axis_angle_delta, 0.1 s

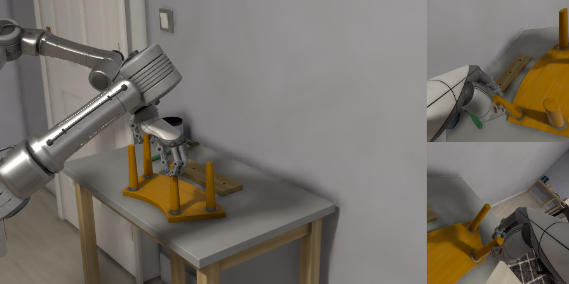R 576 -113 146, 0 0 -100, 36 -93 0, 17, tips 16 37 134, 26 70 135, 6 70 135, -11 64 132. L 645 150 145, 0 0 -100, -94 34 0, 17, tips 16 -36 134, 25 -68 136, 6 -70 135, -11 -63 131. Base. Camera -197 -1369 745, 55 76 -34, 81 -59 -2

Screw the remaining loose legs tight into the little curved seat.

right position: 0.0 -0.1 0.0; rotation: 0.00 0.01 1.00 23.6; gripper: 2.3; thumb: 0.0 -0.4 0.0; index: 0.0 0.4 0.0; middle: 0.0 0.4 0.0; ring: 0.0 0.5 0.0
left position: 0.0 -0.2 0.0; rotation: 0.00 0.01 1.00 23.2; gripper: 2.3; thumb: 0.0 0.4 0.0; index: 0.0 -0.4 0.0; middle: 0.0 -0.4 0.0; ring: 0.0 -0.5 0.0
base: 0.0 0.0 0.0
